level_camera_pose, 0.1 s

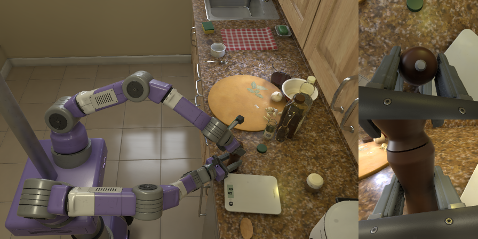R 234 1093 738, 84 9 54, 54 0 -84, 43. L 235 1011 739, 52 82 26, 45 0 -89, 51. Camera 2072, 0 75 66, 100 0 0
R559773435584509554554500416043 L559753435552582526545500411051

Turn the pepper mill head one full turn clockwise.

R559773435584509553554500416031 L559753434558582506510500401039
